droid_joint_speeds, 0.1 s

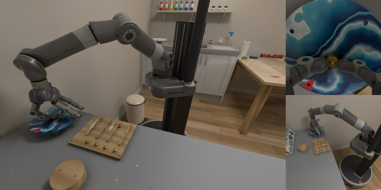R joints -41 53 -36 68 8 81 156, 699 245 55, 0 0 -100, -100 -9 0, 14, tips 0 -21 157, 30 124 157, 0 16 159, -30 119 162. Torso joints 650. Base. Camera 387 835 486, -20 -84 -50, -98 22 1

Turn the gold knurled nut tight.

[0.12, -0.09, 0.25, 0.04, -0.19, -0.09, -0.93, 1.00, 0.000, -0.067, 0.041, 0.000, -0.010, 0.010, 0.000, 0.090, 0.060, 0.000, -0.020, 0.010, 0.000, 0.000, 0.000, 0.00]
